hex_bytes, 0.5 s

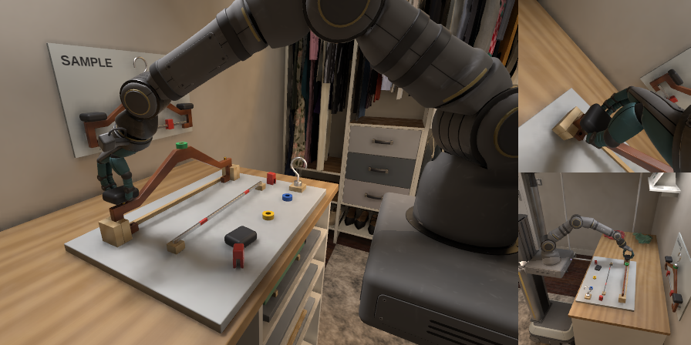R -282 209 484, 0 100 0, -88 0 48, 42, tips 13 10 105, 18 64 105, 3 65 106. Base. Camera 1166, 0 33 94, 100 0 0

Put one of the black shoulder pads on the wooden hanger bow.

8018058428008008008B27FA77280E80A86380F7FD82A80C800800800
